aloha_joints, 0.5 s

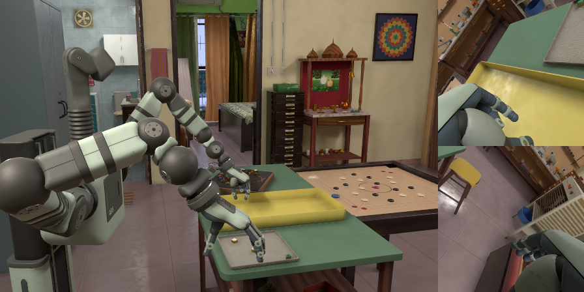R joints 163 60 42 105 70 -13 -51, 479 -362 235, 0 0 -100, 100 0 0, 81, tips 13 -10 103, 18 89 104, 3 90 105, -11 90 102. L joints 152 13 -22 117 -20 -1 -25, 502 311 91, 1 -4 -100, -99 12 -1, 13, tips 12 -21 105, 13 -58 105, 5 -37 63, -8 -34 55. Torso joints 621. Base. Camera 487 -1018 595, -5 97 -23, 100 5 -1
[2.659, 0.227, -0.379, 2.034, -0.348, -0.010, -0.441, 0.17, 0.012, -0.021, 0.105, 0.013, -0.058, 0.105, 0.005, -0.037, 0.063, -0.008, -0.034, 0.055, 2.847, 1.056, 0.725, 1.827, 1.226, -0.219, -0.888, 1.00, 0.013, -0.010, 0.103, 0.018, 0.089, 0.104, 0.003, 0.090, 0.105, -0.011, 0.090, 0.102, 0.621, 0.000, 0.000, 0.000]

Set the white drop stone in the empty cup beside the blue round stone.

[2.639, -0.123, 0.010, 2.053, -0.055, 0.079, 0.150, 0.17, 0.013, -0.021, 0.105, 0.012, -0.057, 0.105, 0.005, -0.036, 0.062, -0.008, -0.034, 0.055, 2.848, 1.056, 0.726, 1.827, 1.226, -0.219, -0.888, 1.00, 0.013, -0.010, 0.103, 0.018, 0.089, 0.104, 0.003, 0.090, 0.105, -0.011, 0.090, 0.102, 0.620, 0.000, 0.000, 0.000]
